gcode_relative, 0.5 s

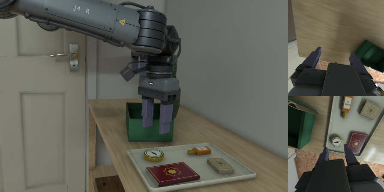R 331 -266 91, 0 0 -100, 36 -93 0, 51. L 454 212 170, 0 0 -100, 0 -100 0, 94. Camera 81 -801 283, 36 91 -20, 93 -36 5

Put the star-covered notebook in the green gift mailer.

T1 G91 G1 X0.3 Y-5.9 Z-1.6 A0.1 B0.0 C-1.5 S79.0
